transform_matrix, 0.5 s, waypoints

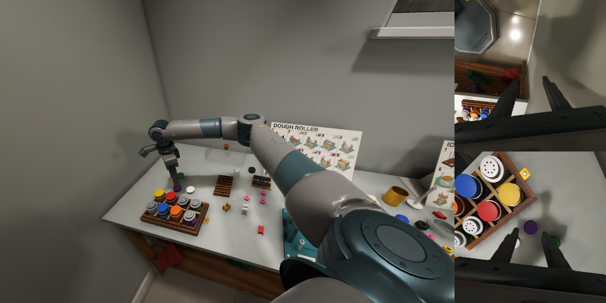R 685 -146 74, 0 0 -100, 100 -9 0, 54. L 436 407 269, 23 -13 -96, 50 87 0, 58. Base. Head -36 36. Camera 126 -50 609, 65 -48 -59, -59 -81 0
right matrix: 0.086 0.996 -0.004 0.685 0.996 -0.086 0.001 -0.146 0.001 -0.004 -1.000 0.074; gripper: 0.054
left matrix: -0.835 0.500 0.229 0.436 0.483 0.866 -0.128 0.407 -0.262 0.004 -0.965 0.269; gripper: 0.058
base: 0.000 0.000 0.000
head: -0.627 0.627

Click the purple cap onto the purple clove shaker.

right matrix: 0.085 0.996 0.006 0.687 0.996 -0.085 -0.001 -0.146 0.000 0.006 -1.000 0.053
left matrix: -0.835 0.500 0.229 0.435 0.483 0.866 -0.128 0.407 -0.263 0.004 -0.965 0.269
head: -0.624 0.627
